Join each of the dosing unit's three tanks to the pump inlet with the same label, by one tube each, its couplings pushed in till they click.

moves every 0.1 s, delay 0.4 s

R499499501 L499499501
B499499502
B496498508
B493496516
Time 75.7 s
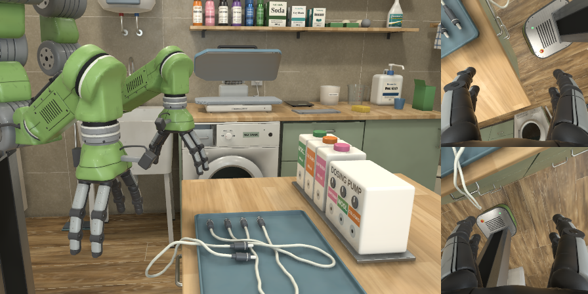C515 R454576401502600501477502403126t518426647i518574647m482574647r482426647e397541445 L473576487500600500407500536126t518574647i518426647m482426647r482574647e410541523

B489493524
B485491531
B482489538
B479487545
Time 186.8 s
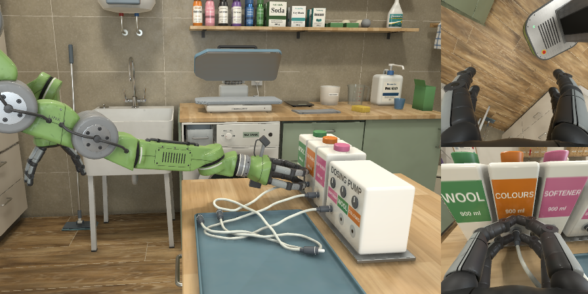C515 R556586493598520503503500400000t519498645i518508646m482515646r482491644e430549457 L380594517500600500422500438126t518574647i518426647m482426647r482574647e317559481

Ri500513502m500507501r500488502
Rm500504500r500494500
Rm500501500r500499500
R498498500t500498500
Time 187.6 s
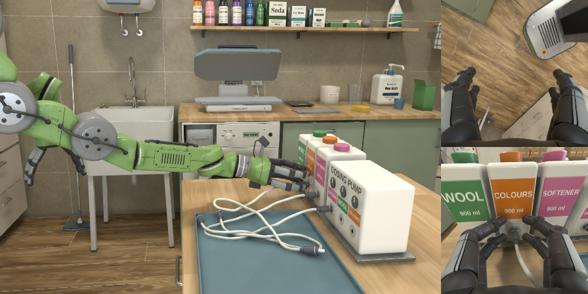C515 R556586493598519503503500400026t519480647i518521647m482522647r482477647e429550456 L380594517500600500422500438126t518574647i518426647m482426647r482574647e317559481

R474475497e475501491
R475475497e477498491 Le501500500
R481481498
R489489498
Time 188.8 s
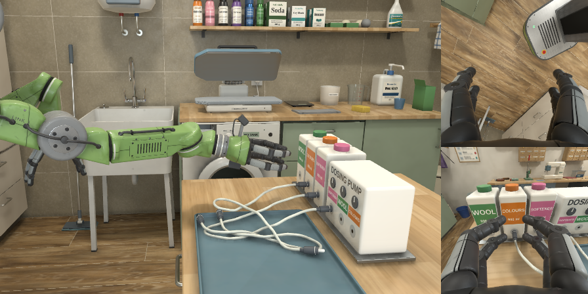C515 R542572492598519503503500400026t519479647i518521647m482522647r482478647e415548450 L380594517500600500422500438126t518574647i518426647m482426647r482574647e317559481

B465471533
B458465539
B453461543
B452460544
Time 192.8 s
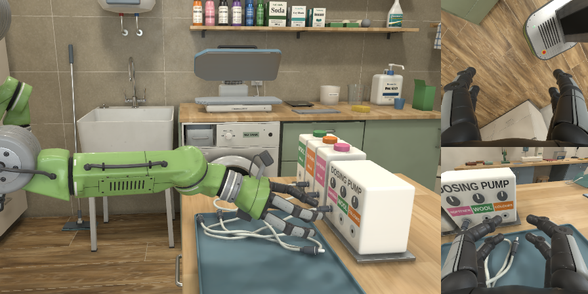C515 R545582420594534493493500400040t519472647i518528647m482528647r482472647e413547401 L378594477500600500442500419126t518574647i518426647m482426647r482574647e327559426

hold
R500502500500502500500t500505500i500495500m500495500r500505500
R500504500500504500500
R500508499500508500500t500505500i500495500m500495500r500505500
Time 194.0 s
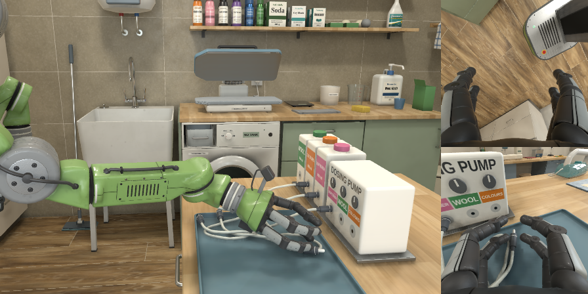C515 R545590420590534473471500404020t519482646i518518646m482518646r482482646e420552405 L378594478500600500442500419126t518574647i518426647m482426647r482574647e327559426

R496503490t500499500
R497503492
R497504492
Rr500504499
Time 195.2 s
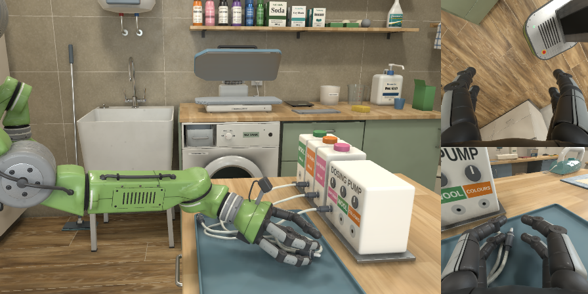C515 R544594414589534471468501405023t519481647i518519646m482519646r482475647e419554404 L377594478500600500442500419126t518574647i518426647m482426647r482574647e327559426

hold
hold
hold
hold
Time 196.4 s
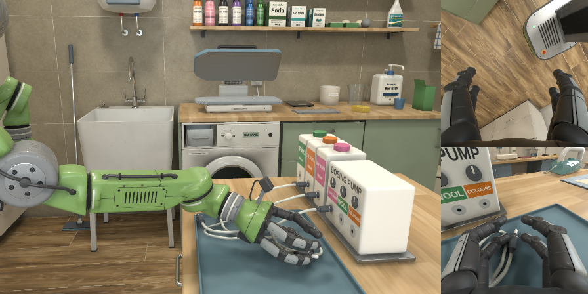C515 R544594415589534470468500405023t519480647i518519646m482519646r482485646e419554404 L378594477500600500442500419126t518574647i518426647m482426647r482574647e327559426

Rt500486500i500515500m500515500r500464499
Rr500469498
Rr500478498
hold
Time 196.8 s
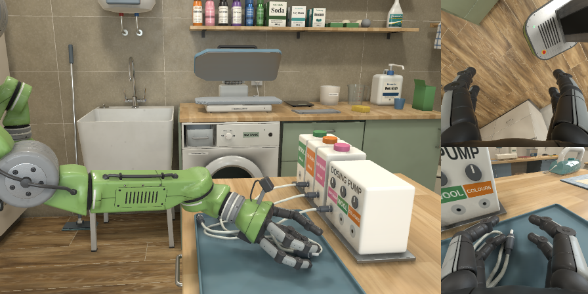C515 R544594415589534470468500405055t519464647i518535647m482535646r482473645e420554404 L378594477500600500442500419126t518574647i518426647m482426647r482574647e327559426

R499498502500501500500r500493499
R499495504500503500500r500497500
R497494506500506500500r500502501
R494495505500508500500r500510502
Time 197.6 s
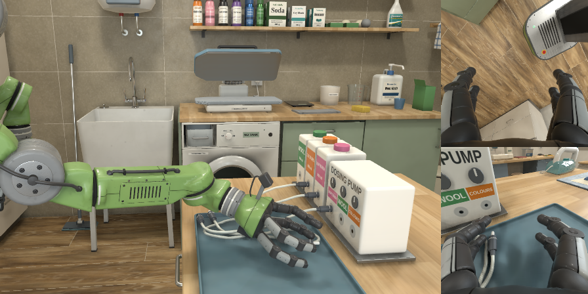C515 R543593417587534465462500407078t519453647i518547646m482547646r482440645e421554406 L378594478500600500442500419126t518574647i518426647m482426647r482574647e327559426

hold
Ri500497500m500497500r500502500
Rt500506500i500491500m500491500r500508500
Rt500510500i500488500m500488500r500512500
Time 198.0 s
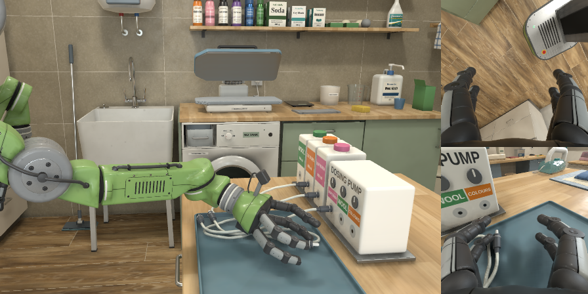C515 R542592418584534459456500410078t519453647i518547646m482547646r482452647e423553408 L378594478500600500442500419126t518574647i518426647m482426647r482574647e327559426

Rt500510500i500488500m500488500r500512500
Rt500511500i500488500m500488500r500512500
Rt500512500i500488500m500488500r500512500
Rt500512500i500488500m500488500r500513500
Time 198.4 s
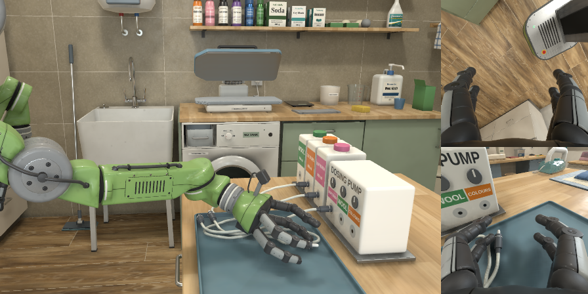C515 R542592418584534459456500410069t519457647i518542647m482541646r482457647e423553408 L378594477500600500442500419126t518574647i518426647m482426647r482574647e327559426

Rt500506500i500499500m500497500r500505500
Rt500505498i500492497m500492497r500509497
Rt500516495i500477492m500477492r500523492
Rt500524490i500466485m500467485r500534485
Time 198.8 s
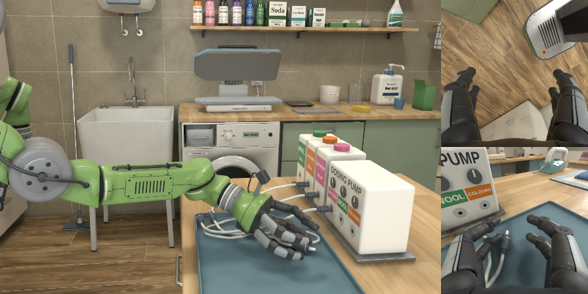C515 R542592418584534459456500410040t519471647i518527647m482527646r482471647e423553408 L378594477500600500442500419126t518574647i518426647m482426647r482574647e327559426

Rt500521491i500471486m500472486r500529486
Rt500490505i500516507m500514507r500487506
R499502499m500515507
R499505499i500516507
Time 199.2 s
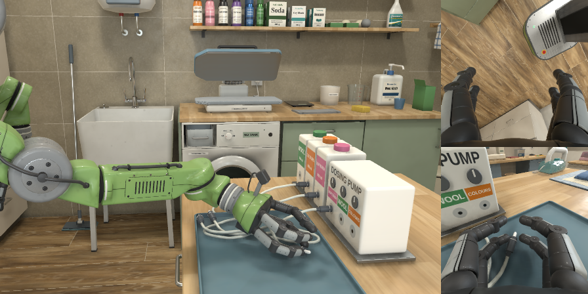C515 R542592418584534459456500410008t519486643i518510642m482510642r482489642e423553408 L378594477500600500442500419126t518574647i518426647m482426647r482574647e327559426

R499505499r500493502
R499504499r500498500
R499503499
hold
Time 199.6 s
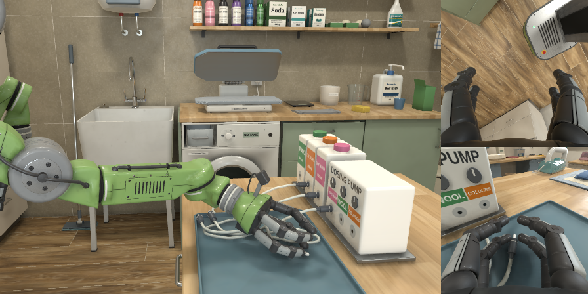C515 R542593418584535459456500410017t519483646i518516645m482516646r482484646e423553408 L378594477500600500442500419126t518574647i518426647m482426647r482574647e327559426

hold
hold
hold
R499495499
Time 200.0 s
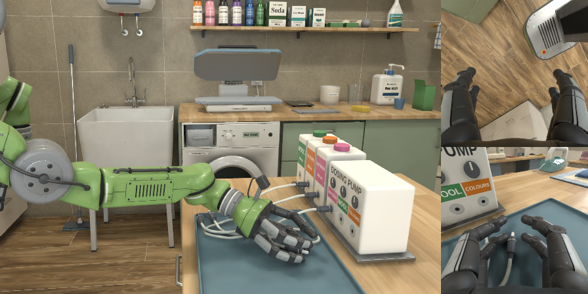C515 R542595418584534459456500410022t519481647i518519647m482519647r482481646e423554408 L378594477500600500442500419126t518574647i518426647m482426647r482574647e327559426

R498491500
R493490504500503500500
R488492508500505500500
R487497510500505500500
R489504508500505500500
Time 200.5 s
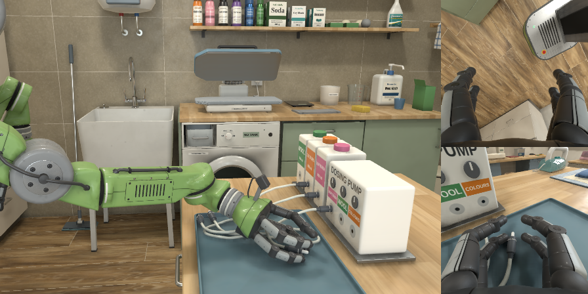C515 R542594418584534459456500410022t519481647i518519647m482519647r482481646e423554408 L378594477500600500442500419126t518574647i518426647m482426647r482574647e327559426

R493507504
R498507501
R499505499
hold
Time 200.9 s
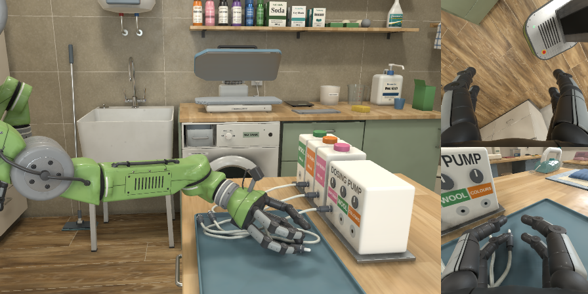C515 R538592421582535454451500413022t519481647i518519647m482519647r482481646e423553409 L378594477500600500442500419126t518574647i518426647m482426647r482574647e327559426

hold
Rr500500501
Rr500501501
R499500499499499500500i500499500m500499500r500501500
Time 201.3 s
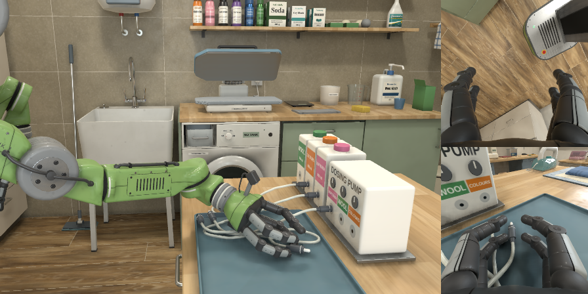C515 R537595422581535452449500414022t519481647i518519647m482519647r482480646e424553410 L378594478500600500442500419126t518574647i518426647m482426647r482574647e327559426

R500500500499497500500t500505499i500492498m500493498r500507498
R500500501500496500500t500502500i500498500m500498500r500504500
R500501502500496500500t500504499i500494498m500494498r500507498
R499501501500496500500t500500501i500502501m500501501r500501500
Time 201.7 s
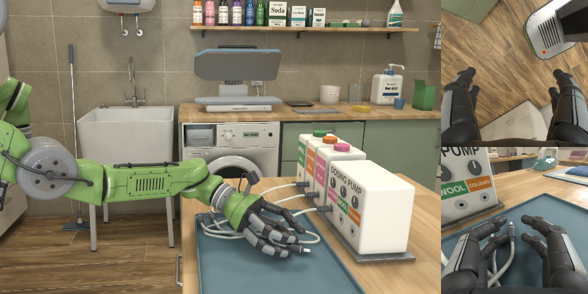C515 R536595422581535452449500414022t519481647i518519647m482519647r482480647e424554410 L378594477500600500442500419126t518574647i518426647m482426647r482574647e327559426

hold
Ri500503501r500498501
Rt500499500
Rt500506499i500495500m500495500r500504500
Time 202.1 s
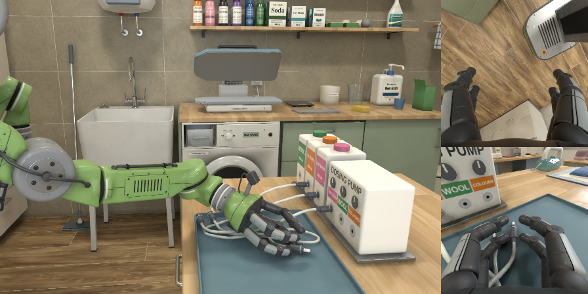C515 R537595423583534456453500412015t519484646i518515646m482515646r482484646e423554409 L378594477500600500442500419126t518574647i518426647m482426647r482574647e327559426

Rr500505500
Ri500495500m500495500r500505500
Rt500504501i500495500m500499500r500501500
Rt500504500i500495500m500500499r500501499
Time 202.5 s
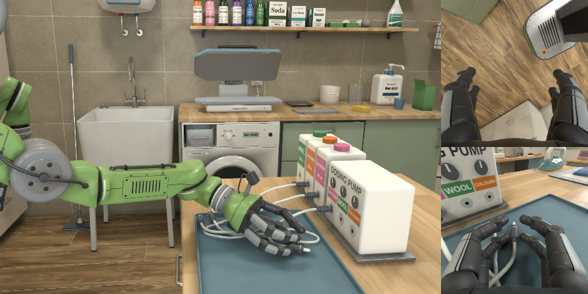C515 R537595423584534457455500411017t519484647i518517647m482516647r482484647e422554409 L378594477500600500442500419126t518574647i518426647m482426647r482574647e327559426

Rt500505500i500495500
Rt500505500i500494500
Rt500505500i500494500
Rt500506500i500493499
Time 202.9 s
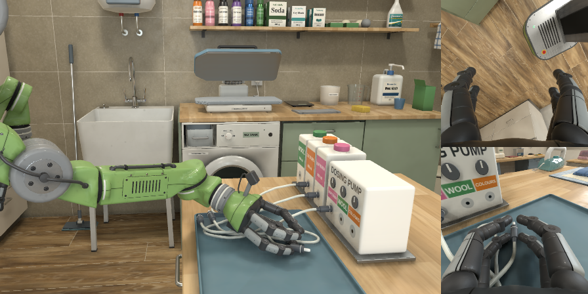C515 R537595423584534458455501411005t519490646i518511647m482513647r482485648e422554409 L378594478500600500442500419126t518574647i518426647m482426647r482574647e327559426

Rt500505498i500493497m500495499r500506499
Rt500511494i500483491m500486495r500515494
Rt500518490i500473485m500476490r500525489
Rt500521488i500469481m500472486r500530485
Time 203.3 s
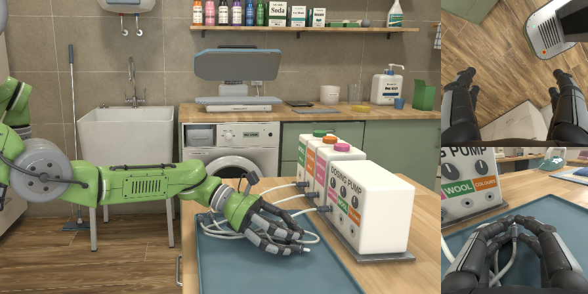C515 R537595423584534458455501411000t519494648i518507648m482514647r482485647e422554409 L378594477500600500442500419126t518574647i518426647m482426647r482574647e327559426

Rt500521488i500469481m500473486
hold
R498497499
R498491499
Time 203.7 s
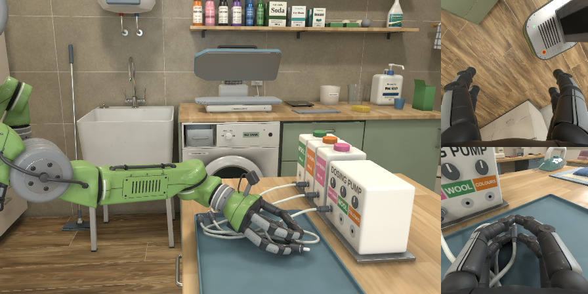C515 R537595423584534458455501411000t519496647i518506648m482511646r482486647e422554409 L378594478500600500442500419126t518574647i518426647m482426647r482574647e327559426

R500481499499499500500r500529485
R503470499499496500500
R505473498499491500500
R508485497500486500500
R511496496500483500500
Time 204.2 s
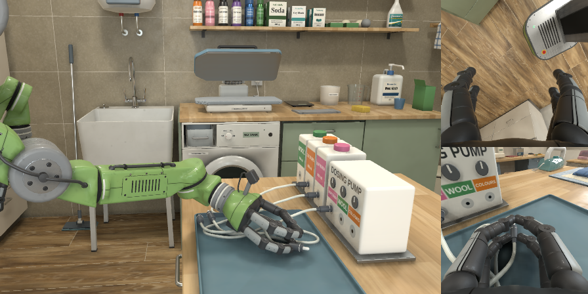C515 R537594423584535458455500411000t519496647i518506648m482511646r482487646e422554409 L378594478500600500442500419126t518574647i518426647m482426647r482574647e327559426

R512500496500481500500
R511503496500481500500
R510504497501483500500
R508505497501486499500
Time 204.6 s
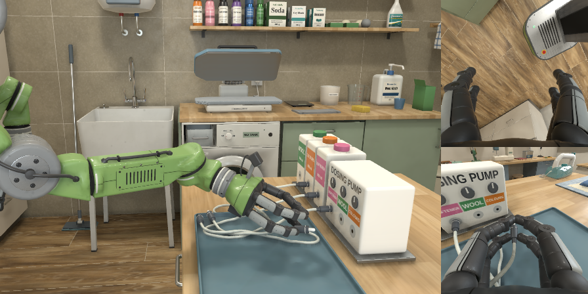C515 R540584423588535468466499406000t519496647i518506648m482511646r482487646e418551405 L378594477500600500442500419126t518574647i518426647m482426647r482574647e327559426

R505503497500491499500
R502502498500495500500
R500501499
hold
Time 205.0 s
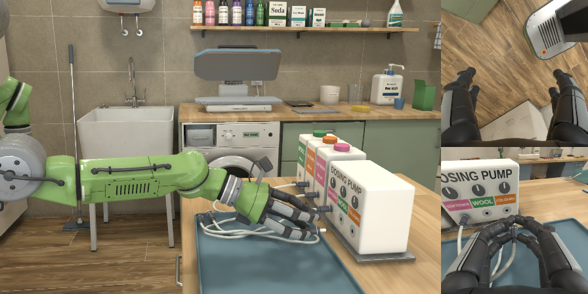C515 R545586423593536492492499400000t519496647i518506648m482511646r482487646e415550402 L378594477500600500442500419126t518574647i518426647m482426647r482574647e327559426

hold
hold
hold
hold
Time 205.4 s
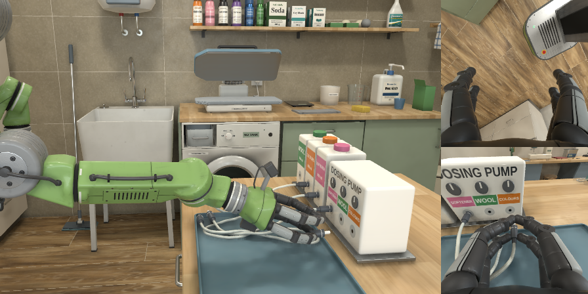C515 R547587423594535500501499400000t519496647i518506648m482511646r482487646e416548401 L378594477500600500442500419126t518574647i518426647m482426647r482574647e327559426

R505500500500498500500
R511500501500496500500
R517500501501495500500
R520500502501494500500
R517500502501494500500
R512499501500496500500
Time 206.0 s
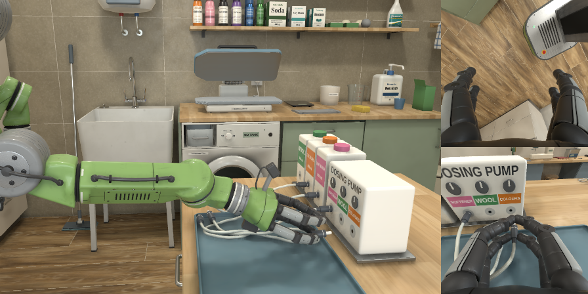C515 R548587423594535502503499400000t519496647i518506648m482511646r482487646e416548401 L378594477500600500442500419126t518574647i518426647m482426647r482574647e327559426

R506498500500498500500
hold
R499499499
hold
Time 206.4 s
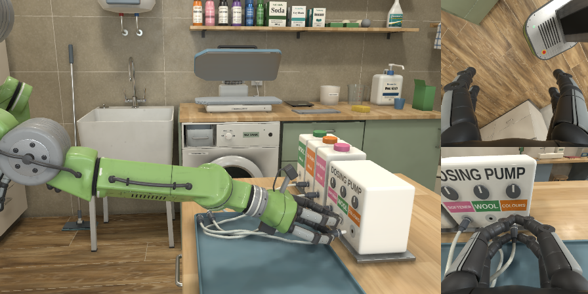C515 R556588424593535510510500401000t519496647i518506648m482511646r482487646e425544403 L378594477500600500442500419126t518574647i518426647m482426647r482574647e327559426

hold
hold
hold
R501500499
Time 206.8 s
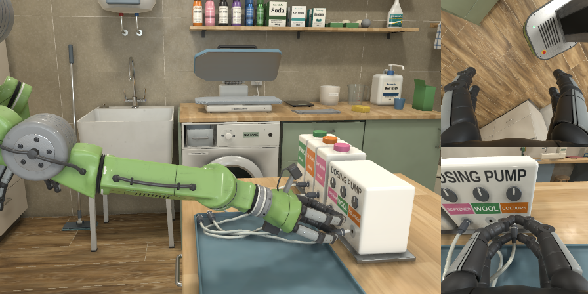C515 R558588425593535511511500401000t519496647i518506648m482511646r482487646e427542403 L378594477500600500442500419126t518574647i518426647m482426647r482574647e327559426

R504500499500499499500
R505498500500499498500
R504497500501500497500
R502497500501500496500
R502496500500500495500
hold
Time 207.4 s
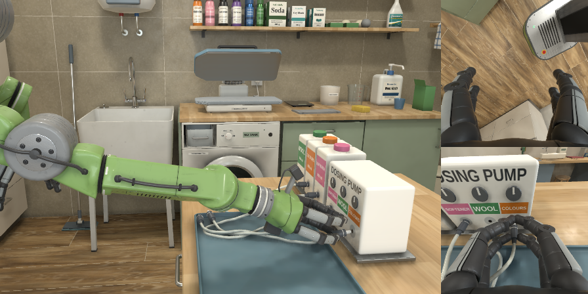C515 R559588425593535511512500401000t519496647i518506648m482511646r482487646e428542403 L378594477500600500442500419126t518574647i518426647m482426647r482574647e327559426

hold
hold
R505497500501500498500t500523486i500466478m500470483r500532482
R508496500t500525485i500463475m500468481r500535480
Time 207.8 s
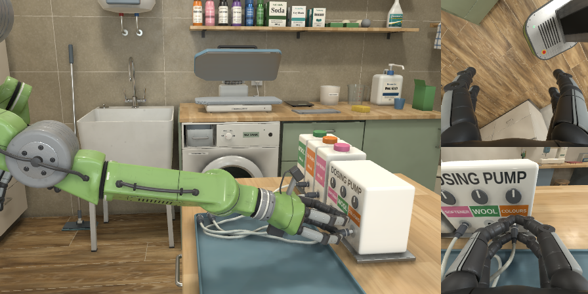C515 R560588425595530511512500401000t519496647i518506648m482511646r482487646e428546403 L378594477500600500442500419126t518574647i518426647m482426647r482574647e327559426

R511495500t500525484i500463474m500467480r500535479
R512494500m500468481
R512495500
Rr500535480
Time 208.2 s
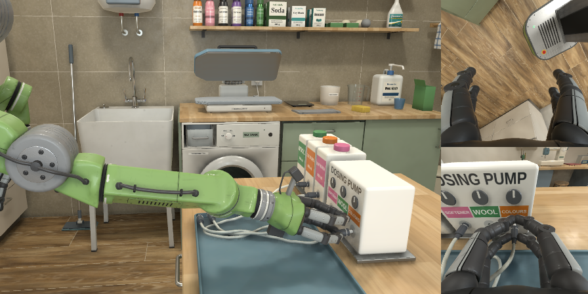C515 R560588425595529511512500401000t519496647i518506648m482511646r482487646e428547403 L378594477500600500442500419126t518574647i518426647m482426647r482574647e327559426

hold
hold
R506496500
hold
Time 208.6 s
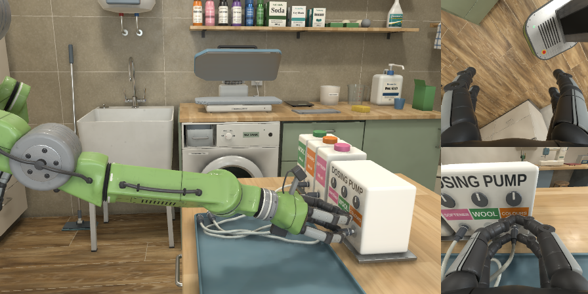C515 R562587425595530511512500401000t519497647i518506648m482510645r482487646e430546403 L377594477500600500442500419126t518574647i518426647m482426647r482574647e327559426

hold
hold
hold
hold
